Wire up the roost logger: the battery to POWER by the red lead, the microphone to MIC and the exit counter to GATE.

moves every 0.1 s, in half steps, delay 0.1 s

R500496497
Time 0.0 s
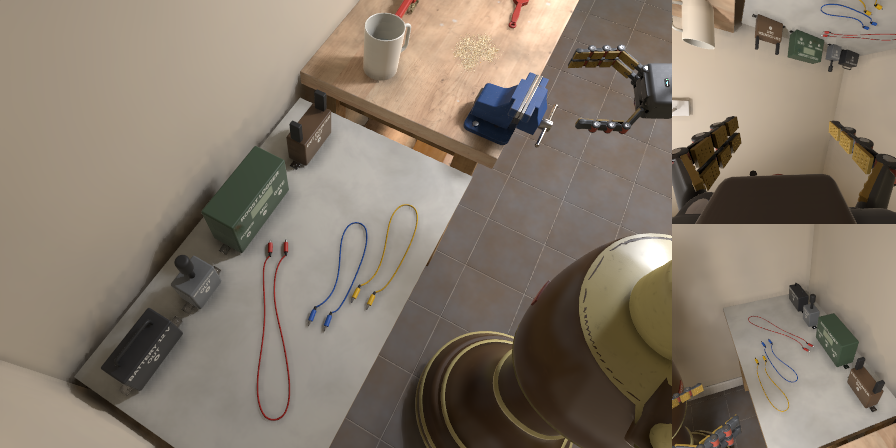C562 R613669409401511510491516402132e667564367

B503503500
B511512500
R497498495 B522522500
B530531500
B535535501
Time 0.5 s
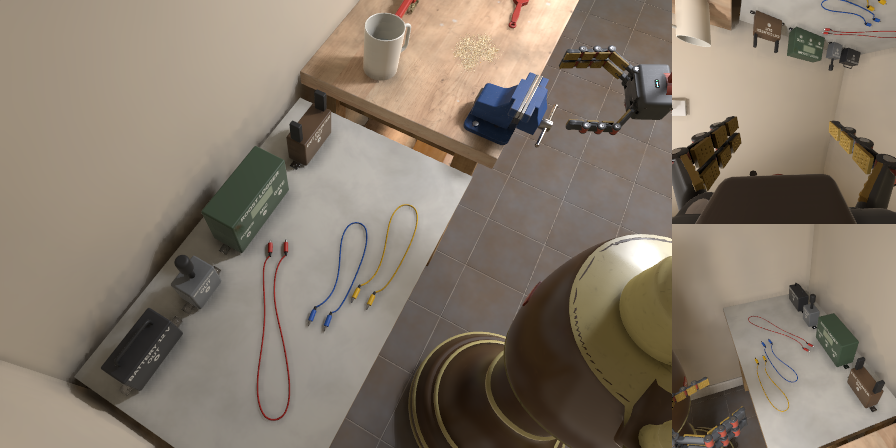C562 R606669408401510510491516402132e660564366

B535536501
B530531501
B522523500
B511511500
hold
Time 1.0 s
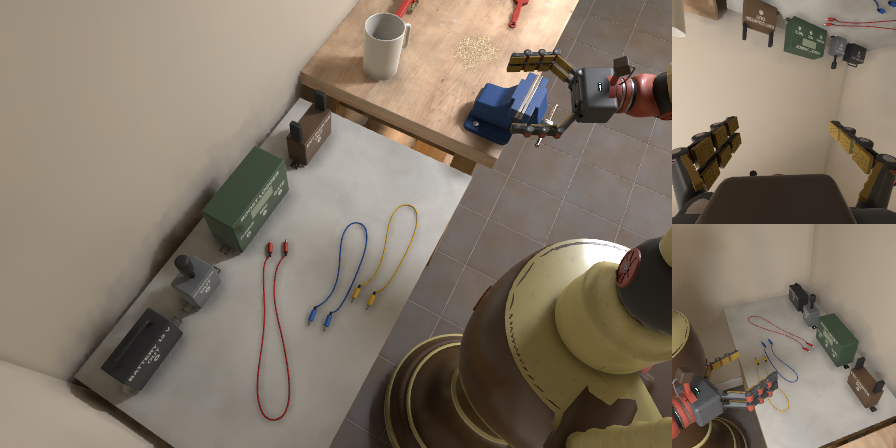C562 R582669406401511510492516402132e638564364

hold
hold
hold
hold
hold
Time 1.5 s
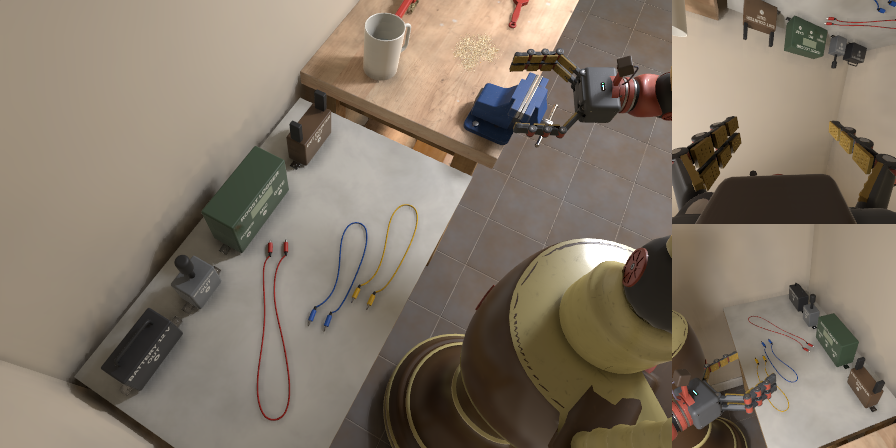C562 R583669406401511510492515402132e637564364

hold
hold
hold
hold
R498498496
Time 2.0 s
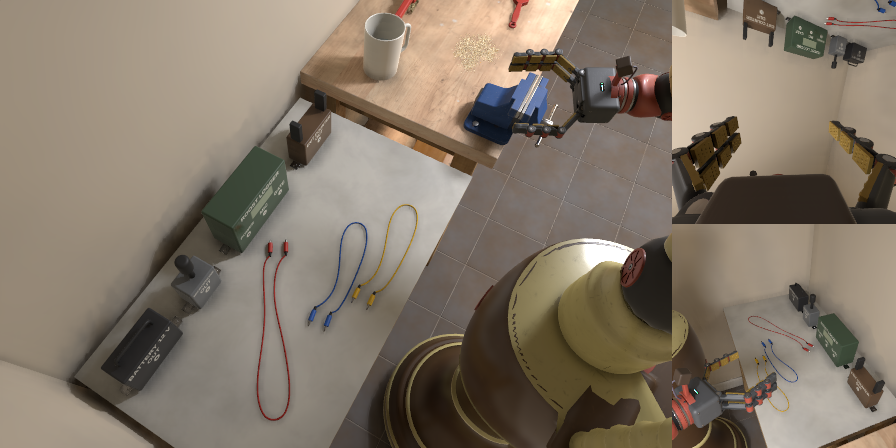C562 R583669406401511510491516402132e637564364

R498504496e500508503
R500512497e500518503
R501520496e500528503
R501528496e500534500
R501538496e500542503
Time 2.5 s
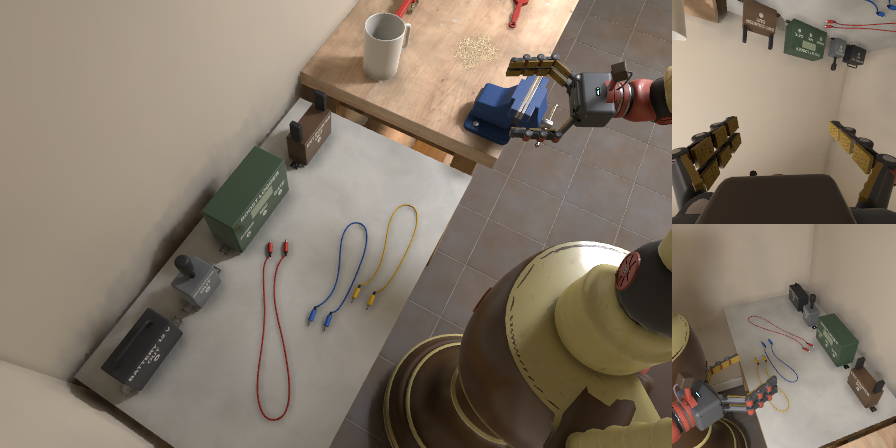C562 R583673406401511510492515402132e637567364

R500546497e502550507
R500548497e502552510
R500546497e502550507
R500540497e500546503
R501538496e500544500
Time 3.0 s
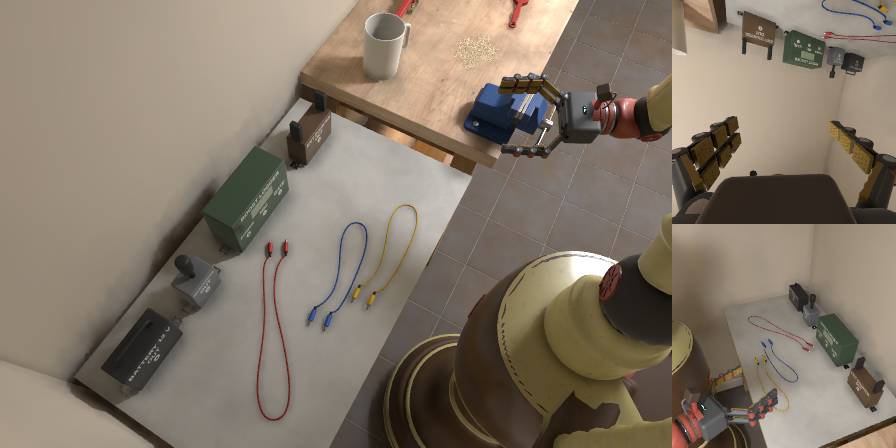C562 R583686406401511510492516402132e638579365

R501538496e502544501
R501538496e500542503
R501536498e500540503
R501534498e499540502
R500538497e500542503
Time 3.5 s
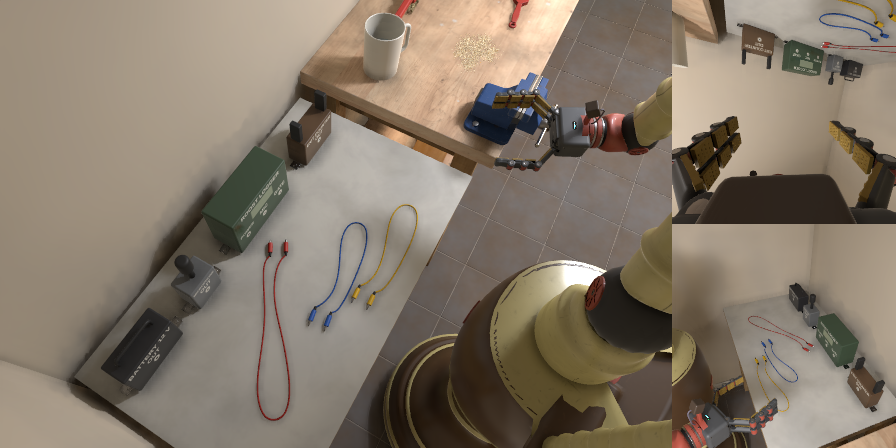C562 R583696406401511510492516402132e638590365

R500538497e500542503
R500536497e500542503
R500536497e500540503
R501532496e500538500
R501532496e500538500
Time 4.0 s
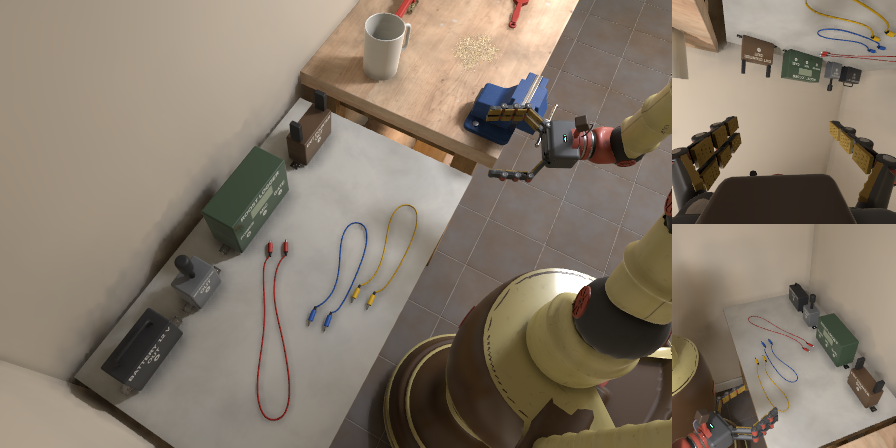C562 R583707406401511510492516402132e638601365

R500534497e499538502
R500536497e500540503
R500534497e500540503
R500532497e500538503
R500532497e500536503
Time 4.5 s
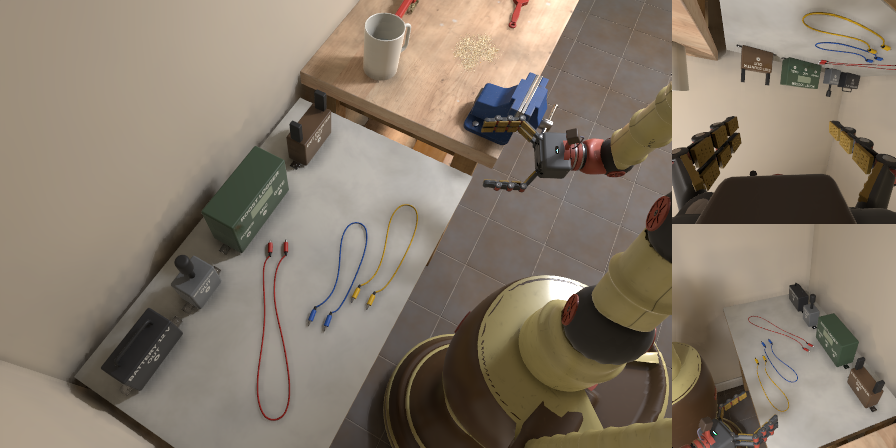C562 R583717406401511510492515402132e638611365

R501532496e500536503
R501530496e500536500
R501532498e500538503
R500532497e500536503
R500530497e500534503
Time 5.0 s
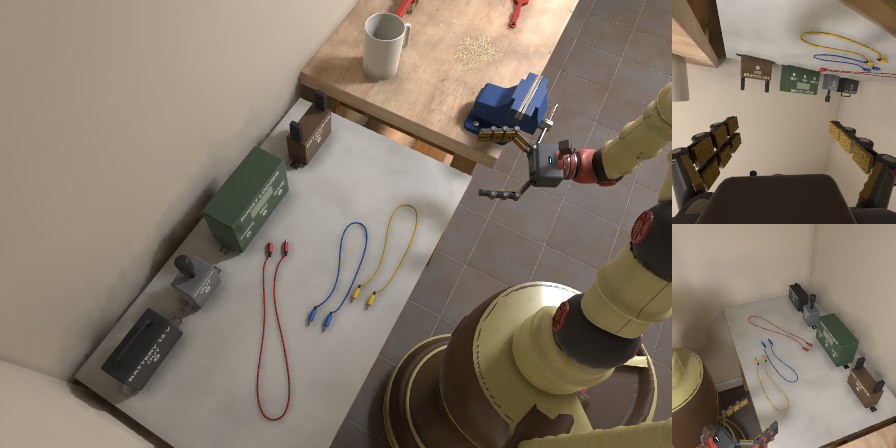C562 R583726406401511510492516402132e638620365

R500528497e500532500
R500528497e500534500
R500530497e500536503
R500530497e500534503
R501524498e498530499
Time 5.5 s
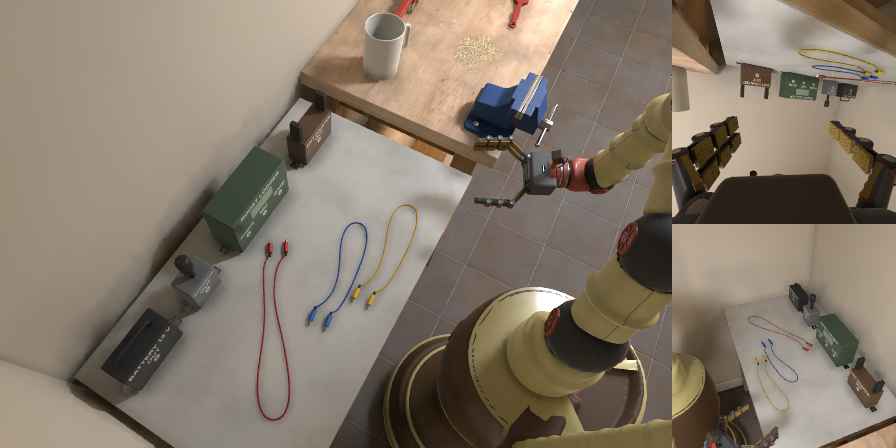C562 R583735406401511510492516402132e638629365

R501514496e498522493
R501502496
hold
hold
hold
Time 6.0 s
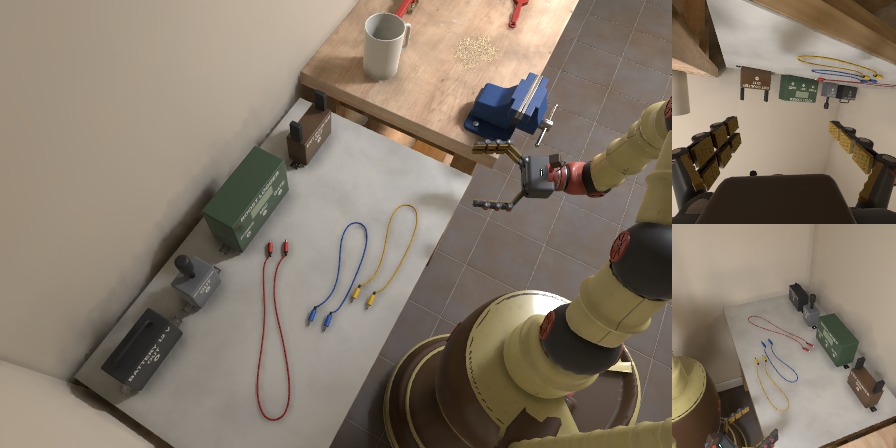C562 R583737406401511510491516402132e637633364

hold
R491498495498494496460
R479500491495484493460
R460500483493476489460
R444500477491470485500
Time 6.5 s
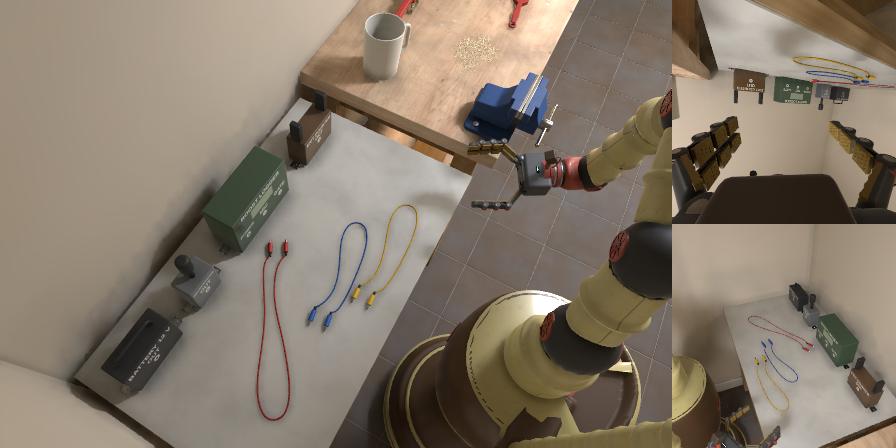C562 R580738405401514502499513401132e635632365

R429500473492468481500
R420500471494466479460
R416500470495468481460
R416500470495468481460
R416500470496470479460
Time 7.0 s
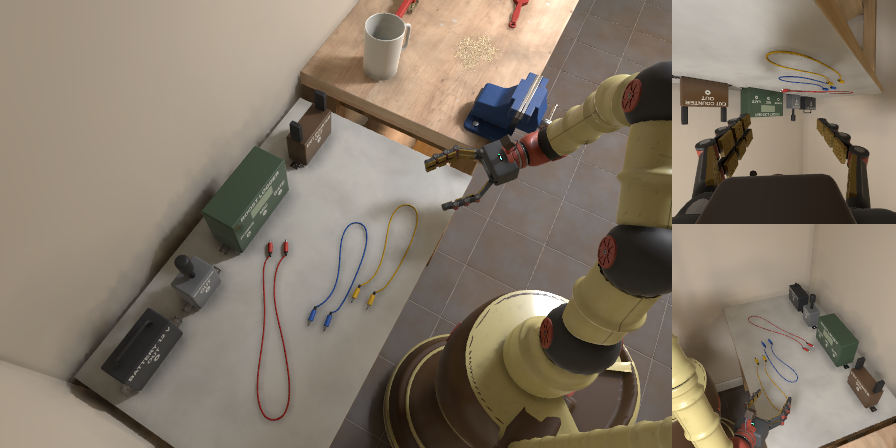C562 R560739399409530472530504405098e620628366

R416500470499470476460
R417500469502470476460
R419500470503470477460
R417500472503470477462
R417500472506472477500
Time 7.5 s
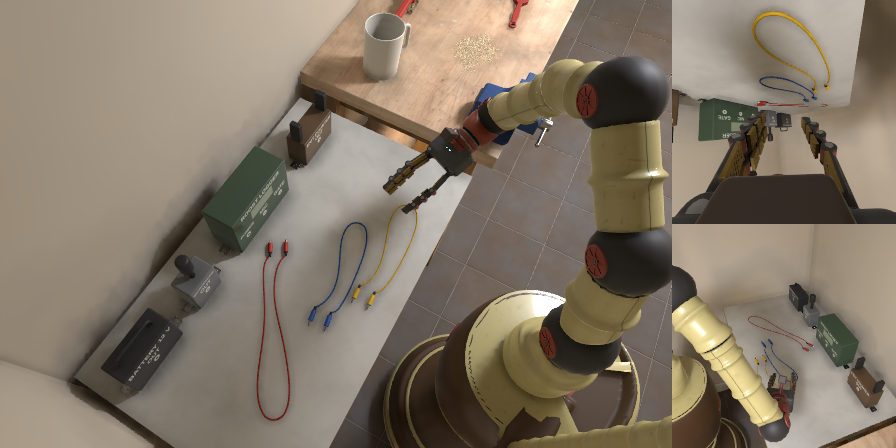C562 R537740392429548448556494417052e601625364

R417502472509472476500
R417500472510474478500
R417500472512474476500
R417500472515474476500
R416500473518474478500
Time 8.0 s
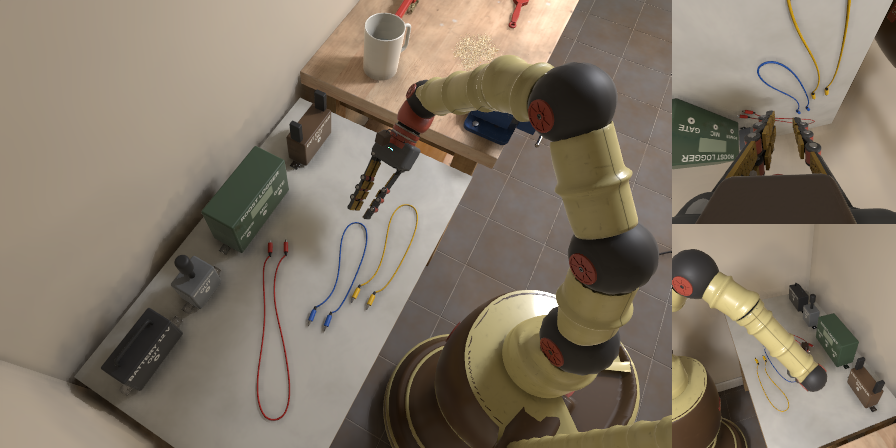C562 R515741385457566438573485433028e582624360

R419500473519476480500
R419500473521476481500
R419500473522476482500
R418500474525476485500
R418502474527476489500
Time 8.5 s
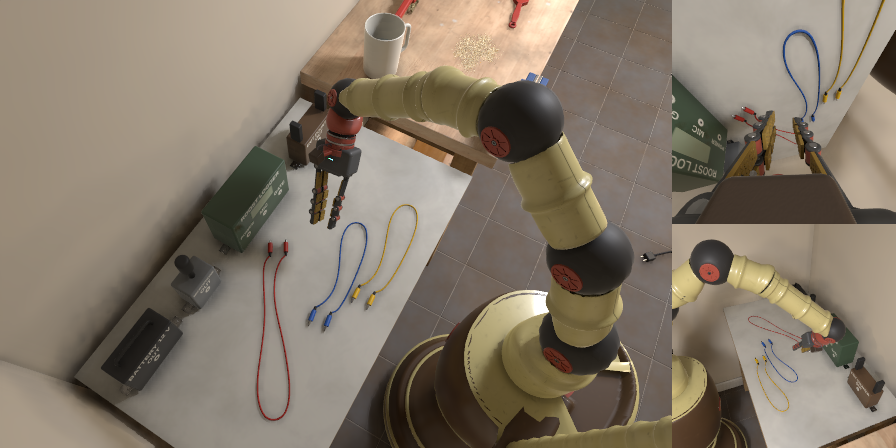C562 R493742378485582445583480449028e564626354

R416502476529476490500
R419504476529478493500
R418506477531478494500
R422512478532478498500
R427520479532480502500
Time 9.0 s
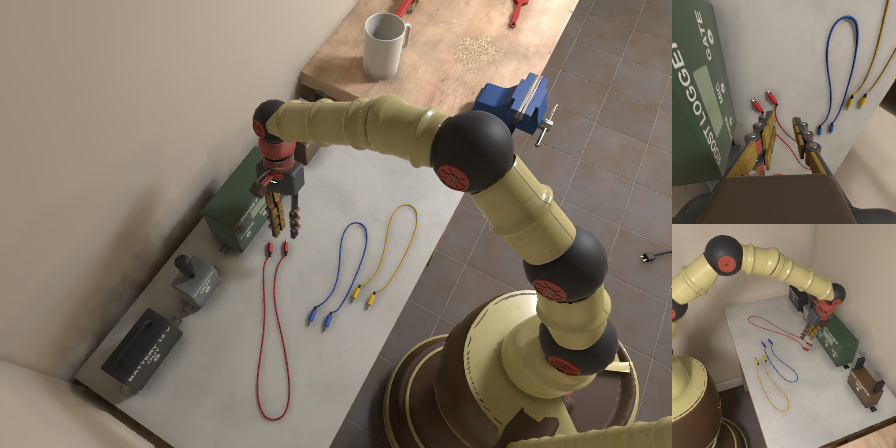C562 R470744372503595468592484463028e548630344

R439524484532480505500
R461532491532480508500
R480534496531480510500
R496526499522484510500
R502514501514490509500
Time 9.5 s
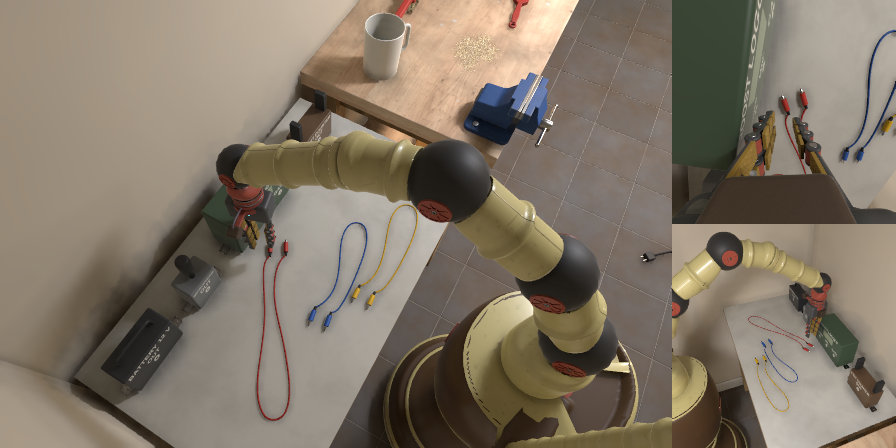C562 R457752369502600496598497478028e540632335

R506506502506494505500
hold
R503498500500500500500
hold
R504498501
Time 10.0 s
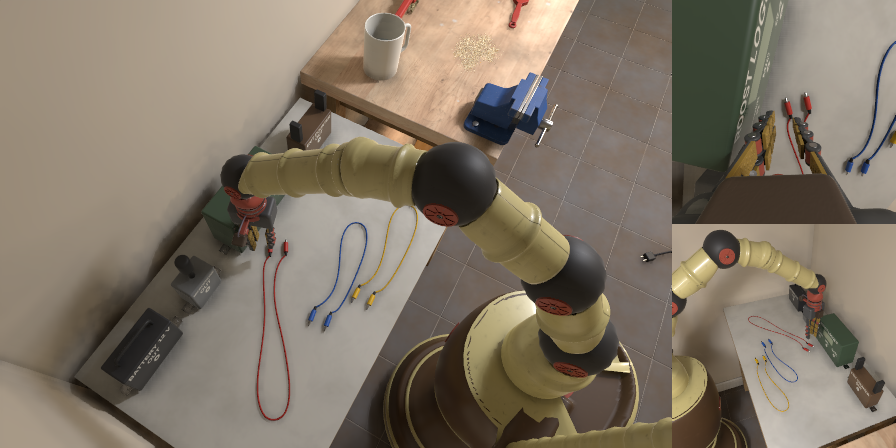C562 R457754369500600500598500482028e541631333

R507506501
R508514499
R510526498
R511534499
R510536500501500498500
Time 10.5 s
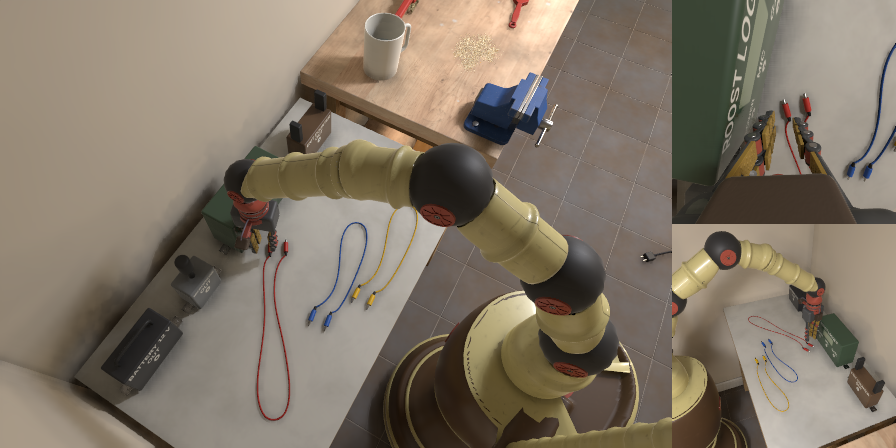C562 R459759369500600500598500482028e540632333

R507534501
R506530499500500500500
R506524499
R506514499
R504510498
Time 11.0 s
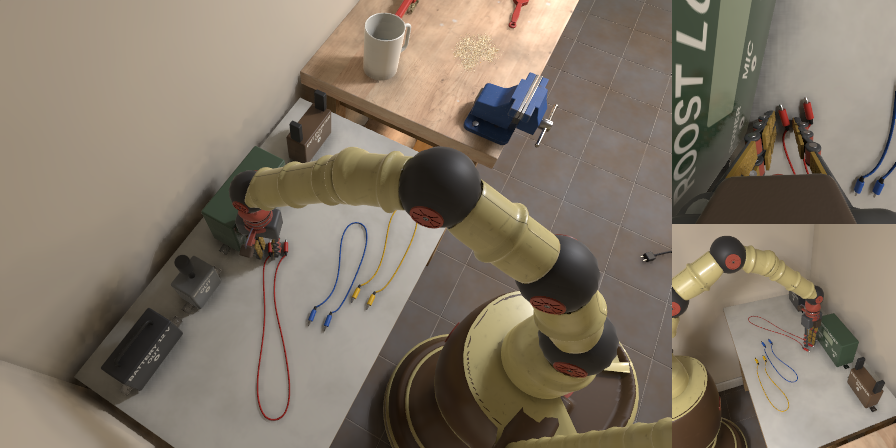C562 R460767369500600500598500482028e538636334

hold
hold
R504506498498500499490
R506504499498500499490
R506504499500500500490
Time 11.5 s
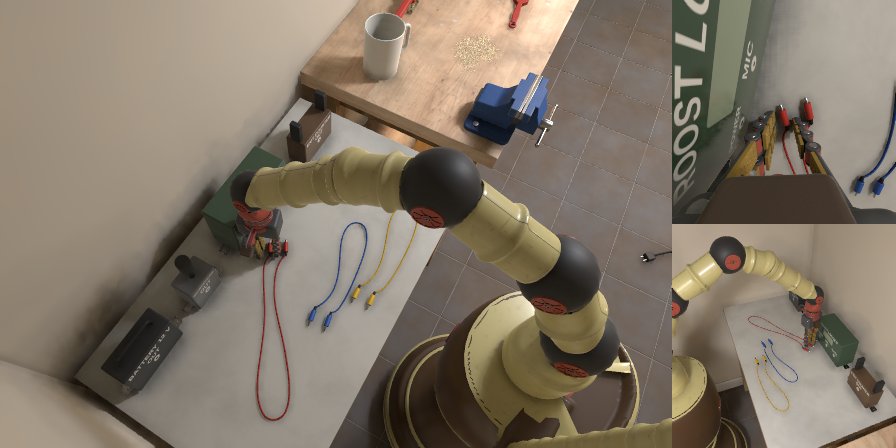C562 R460767369500600500598500482028e537636334

hold
hold
hold
R504504498501500498477
R504502498
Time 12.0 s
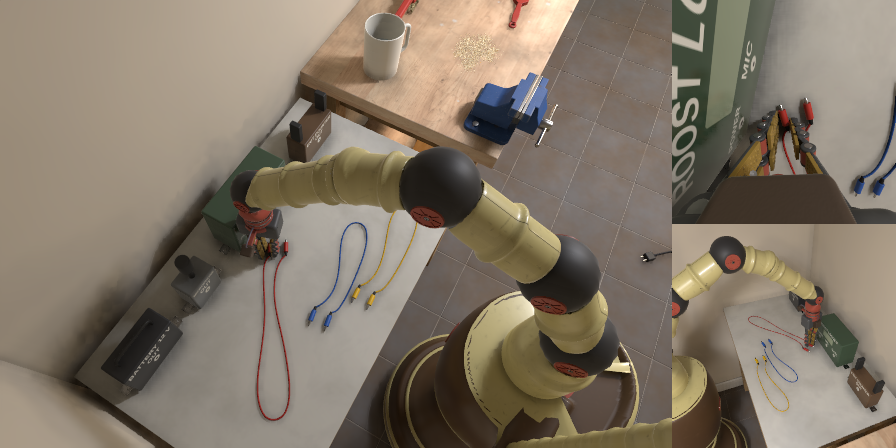C562 R460767369500600500598500481017e537636334

hold
hold
hold
hold
hold
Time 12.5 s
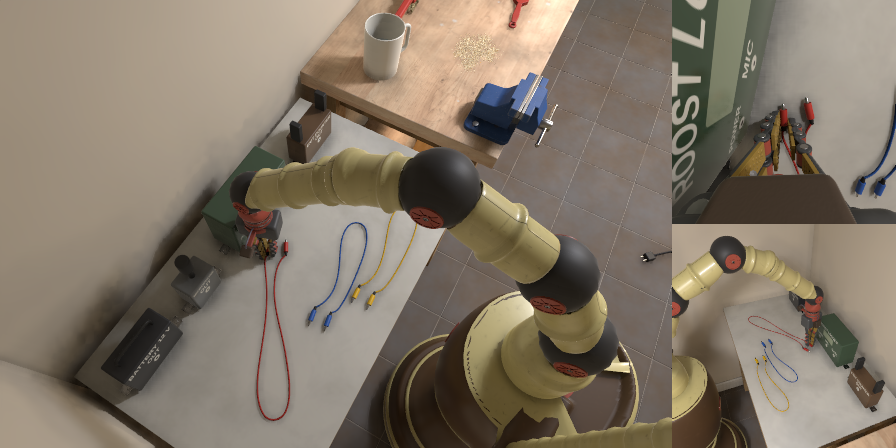C562 R460767369500600501598500481010e537636334

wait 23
R504492498
R504482495500498500500
R499460494502492504500
R498442490504484508500
R492430481506478515500
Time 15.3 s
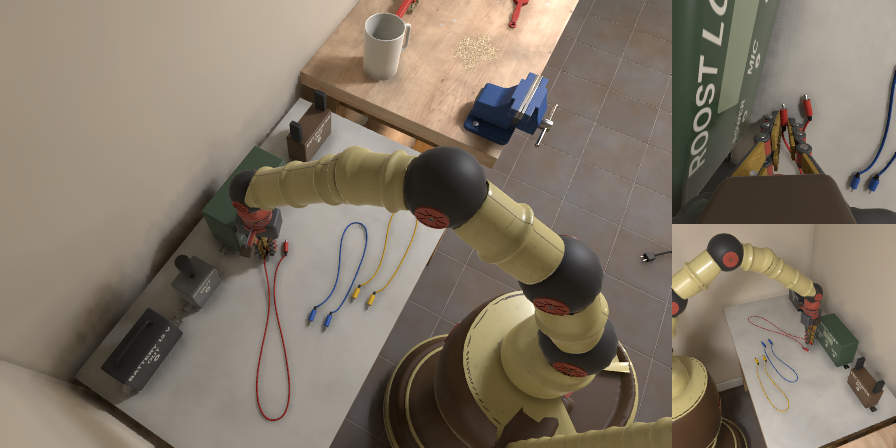C562 R459762368499600501599502485010e539634333

R488430470511474522500
R480438458513476526500
R473450445513478529500
R468470435513478529500
R466484431512478530500
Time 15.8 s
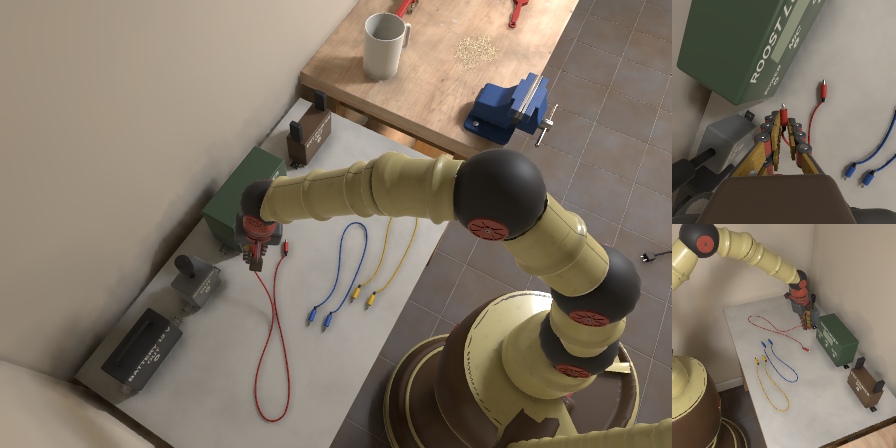C562 R454748357476597510597523508010e551622323

R467492430512478530500
R467494430510476529500
R468494428511472522500
R468496428511468514500
R467496427512466507500
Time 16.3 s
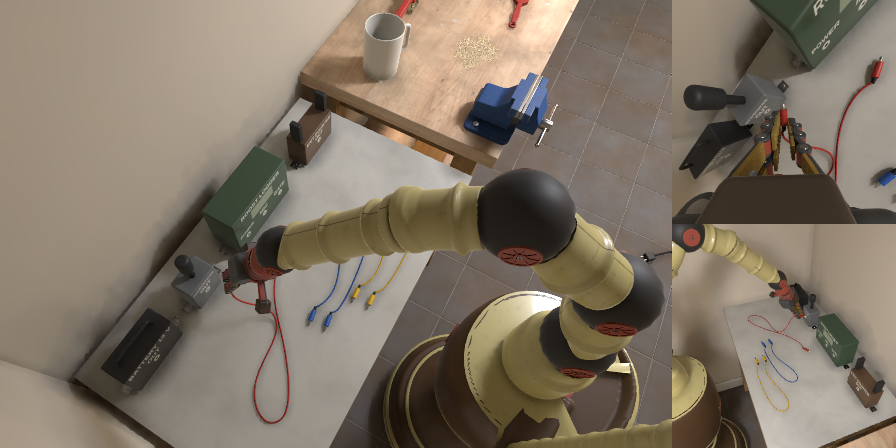C562 R444746339453587512585542533010e556619314

R467498427512466502500
R468496428509466495500
R470496426507468488500
R470496426504472480500
R471498428503476474500
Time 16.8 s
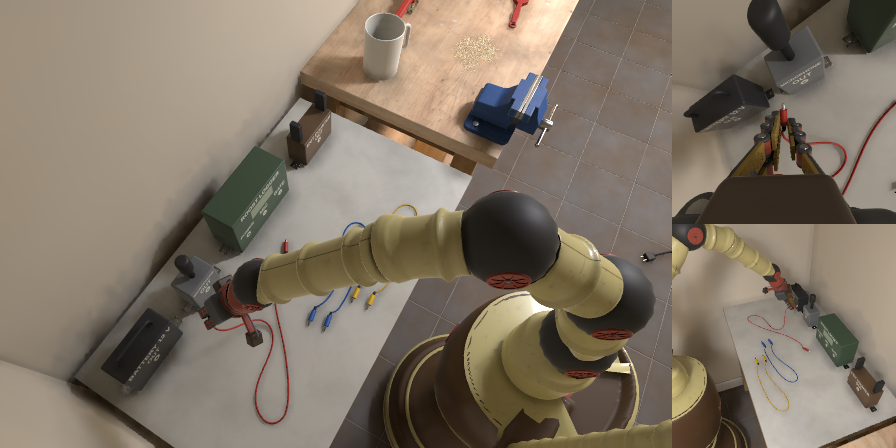C562 R435747319454589505573534560010e551621308

R471498428501476470500
R471498428502476468500
R470500429502478468500
R468506435502478468500
R465522451501478470500
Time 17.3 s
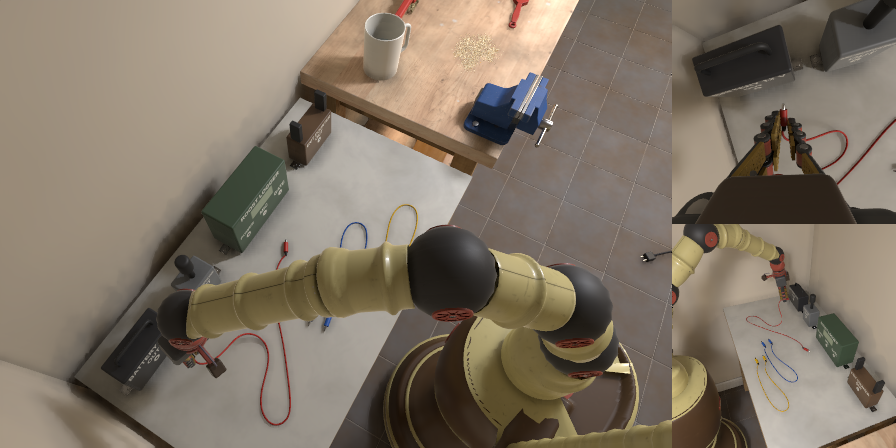C562 R426747300481598501565512575010e536630301

R463536473501476473500
R469540493501478480500
R478534508500480487500
R487520513499488494500
R491508508
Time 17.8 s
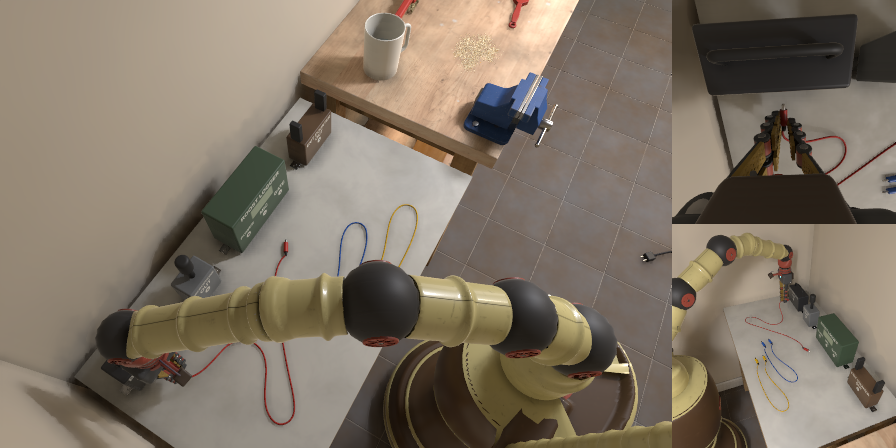C562 R417757296501600500550499587010e517649299

hold
R502500501
hold
hold
hold
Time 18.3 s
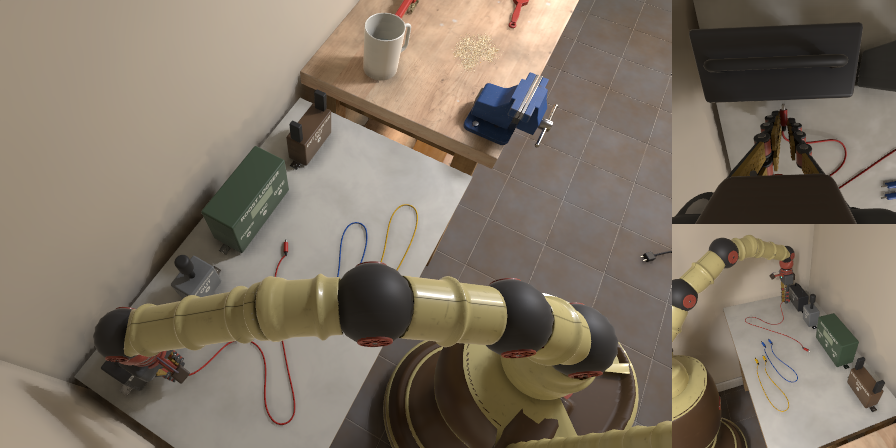C562 R416758297501600500549500587010e515652299

hold
R506492499
R506490499
hold
hold
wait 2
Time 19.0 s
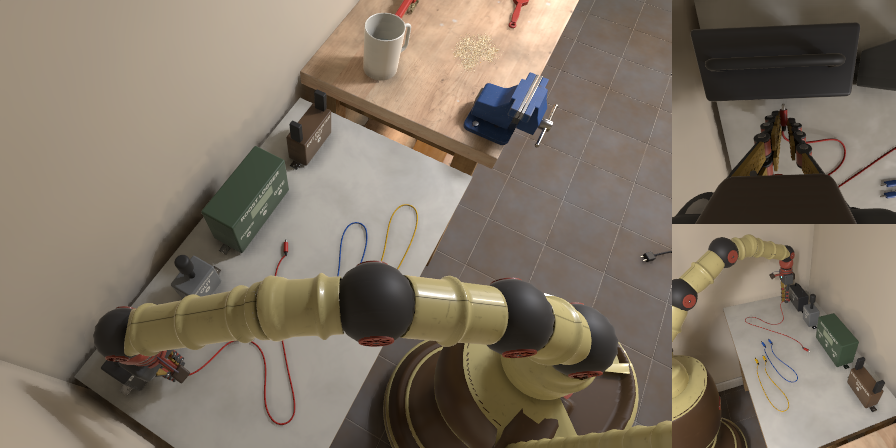C562 R417757297501600500549500587010e516652299

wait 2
R499496502
R493498502
R490498502499498502500
R489496504
R492494504500500503500
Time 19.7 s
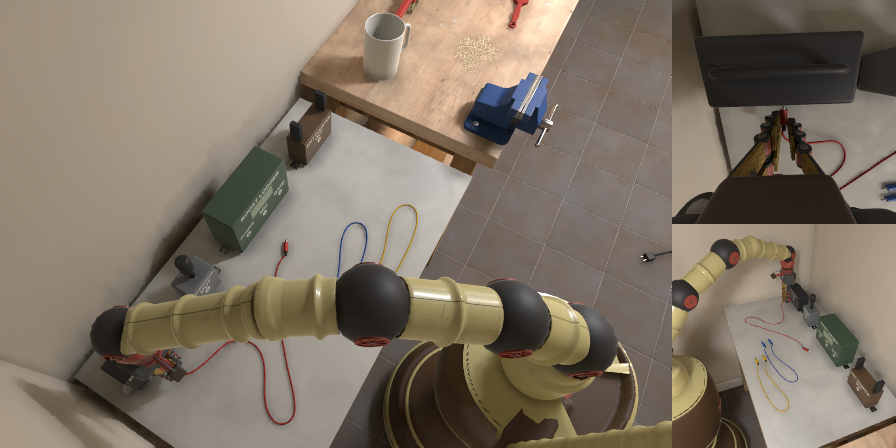C562 R414757297500600500548500587010e515654300

R495496503
R495496503
R493496505
R496494505
R496496505
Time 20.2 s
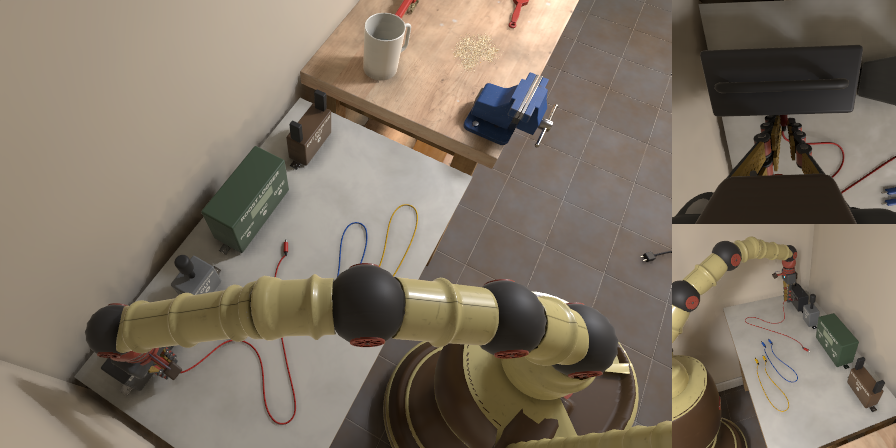C562 R412757298500600500549500587010e513656300

hold
hold
R496496505
R492494507
R491494508
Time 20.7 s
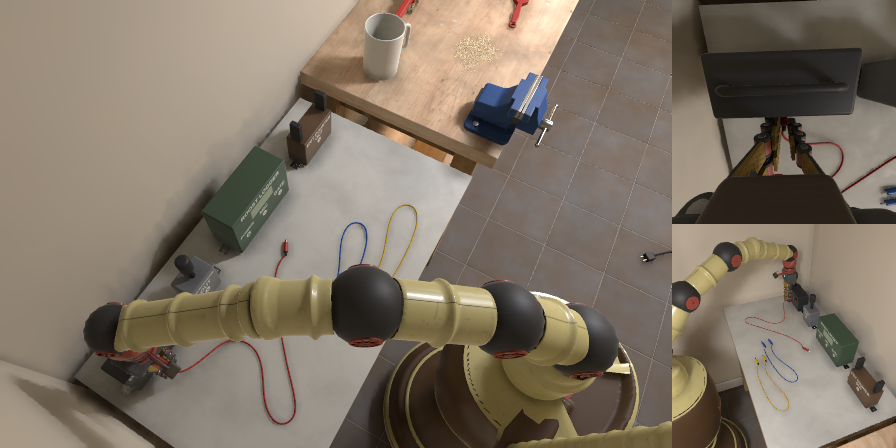C562 R412757298500600500549500587010e512657300

R491494508
R488494508
R487492510
R488492508
hold
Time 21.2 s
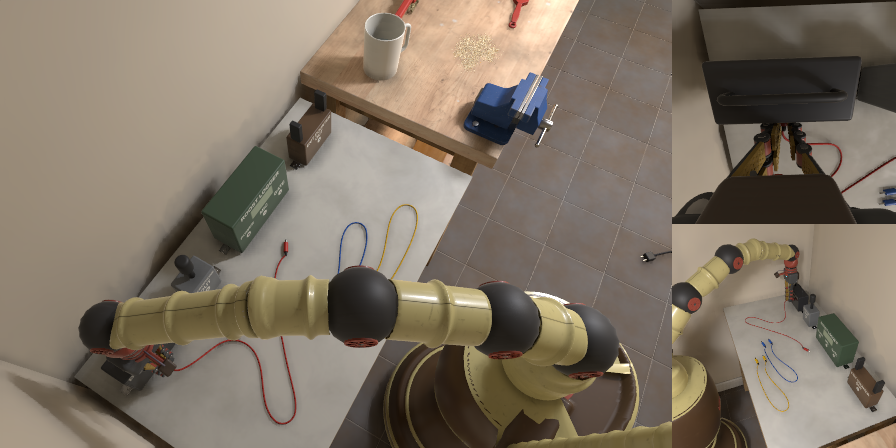C562 R410757299501600499549500587010e511659301

hold
R496494505
R500494503
R503494500
R507494498
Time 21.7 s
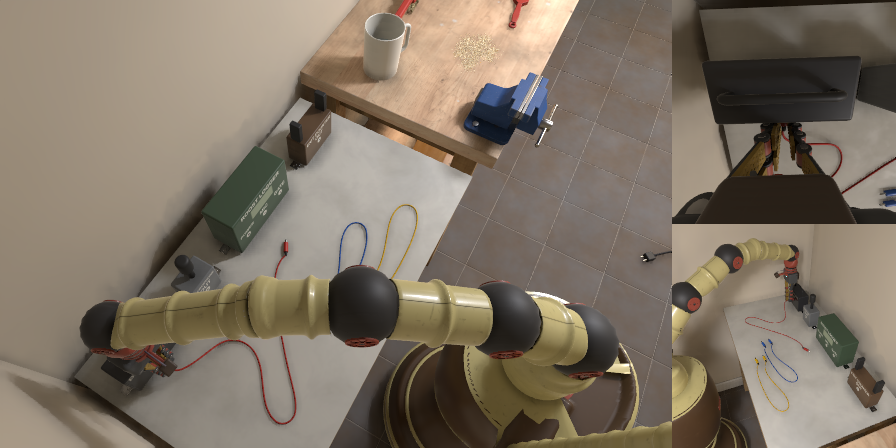C562 R410757299500600500549500587010e511659301

hold
hold
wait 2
R506494499500500500518
hold
hold
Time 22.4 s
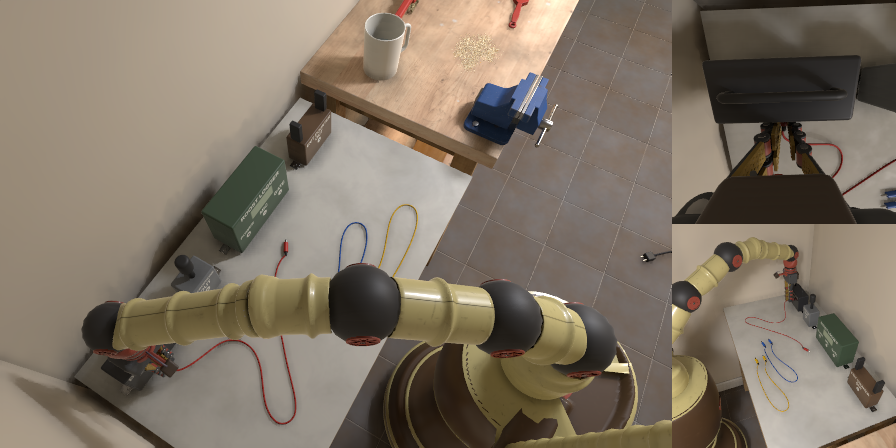C562 R410757299500600500549500587010e512657300

hold
hold
hold
hold
hold
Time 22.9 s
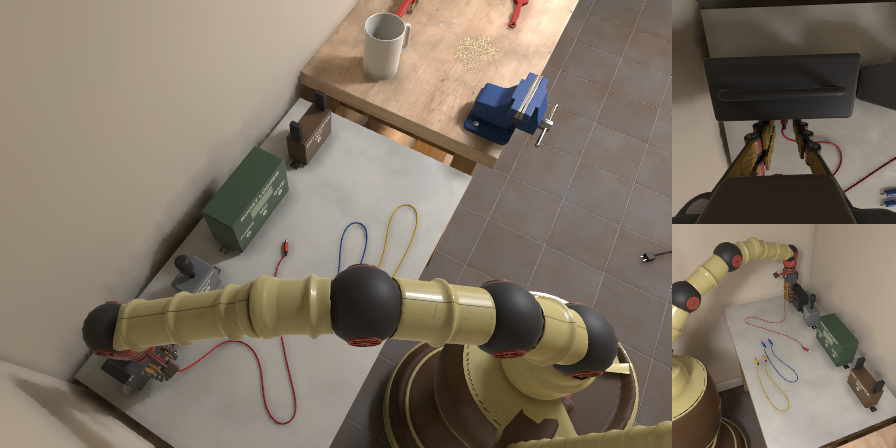C562 R411757299500600500549500587028e512657300

hold
hold
R507486498
R510478498499502502500
R516462503499508504500
R527452511500516510500
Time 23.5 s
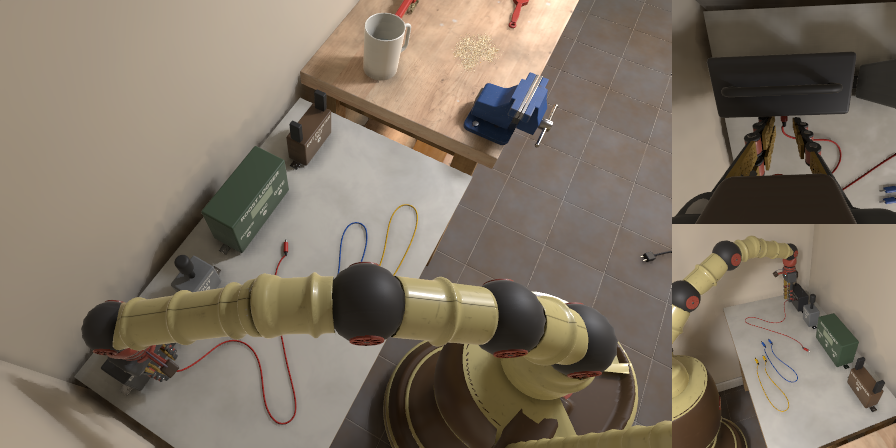C562 R412755299499600499550501587028e513655300

R537452530501522518500
R548464549500524526500
R553478561499524530500
R552488563498524532500
R551494564498522532500
